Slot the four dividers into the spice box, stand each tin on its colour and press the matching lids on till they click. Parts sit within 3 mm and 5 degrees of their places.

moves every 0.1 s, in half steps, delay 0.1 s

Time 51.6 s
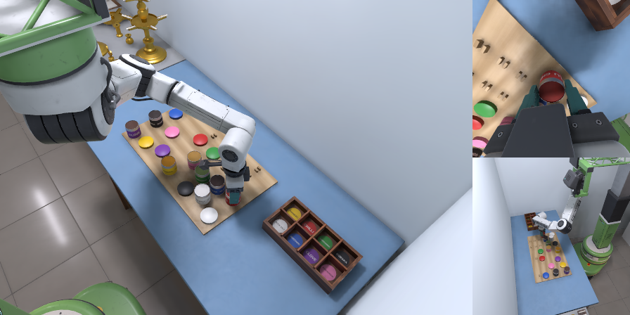C551 R503723390500600500509500400049e434636428

hold
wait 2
R501486498e504490506
R509472495e514484509
R529458485500502500500
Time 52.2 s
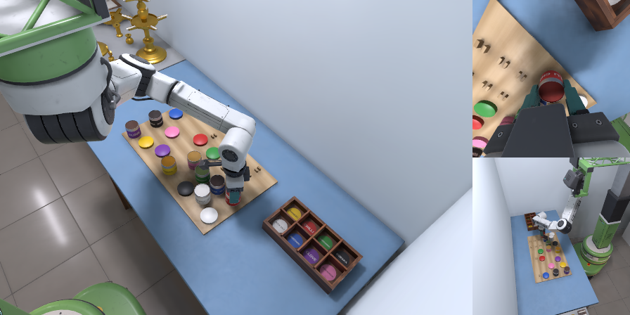C551 R503722390500600500509500400049e434636428

R551450476500504500500
R573452466500506500500
R587462461500508500500
R594470456500508500500
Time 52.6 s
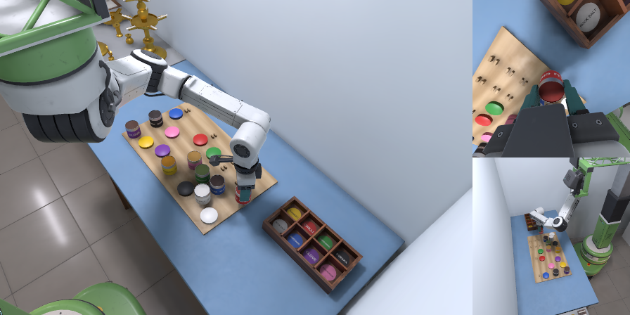C551 R513712386500600500506500400049e445634429

R596474457500506500500e602494475
R596478457501506498500e600492470
R596480457501508498500e596490466
R594480456500508500500e592490459
